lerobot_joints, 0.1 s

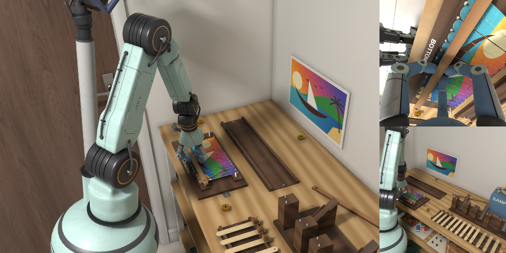R joints -37 16 135 -21 20 58, 254 215 813, 5 3 -100, 100 -3 5, 17, tips 0 -21 132, 10 7 132, -15 8 131. Torso joints 201. Base. Camera -3 -901 1691, 19 82 -54, 95 -28 -10
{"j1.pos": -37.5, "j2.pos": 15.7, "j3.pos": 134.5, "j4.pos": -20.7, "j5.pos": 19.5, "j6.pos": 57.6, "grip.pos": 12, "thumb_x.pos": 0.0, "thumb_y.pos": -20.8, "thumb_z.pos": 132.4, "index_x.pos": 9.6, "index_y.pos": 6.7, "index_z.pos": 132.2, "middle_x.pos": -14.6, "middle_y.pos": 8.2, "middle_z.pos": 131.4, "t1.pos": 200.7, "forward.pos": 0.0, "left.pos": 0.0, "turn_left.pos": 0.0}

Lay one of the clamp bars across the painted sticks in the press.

{"j1.pos": -37.4, "j2.pos": 16.2, "j3.pos": 134.5, "j4.pos": -21.2, "j5.pos": 19.1, "j6.pos": 58.1, "grip.pos": 1, "thumb_x.pos": 0.0, "thumb_y.pos": -17.6, "thumb_z.pos": 130.5, "index_x.pos": 8.4, "index_y.pos": 2.3, "index_z.pos": 130.2, "middle_x.pos": -13.7, "middle_y.pos": 6.3, "middle_z.pos": 130.4, "t1.pos": 200.7, "forward.pos": 0.1, "left.pos": 0.0, "turn_left.pos": 0.0}
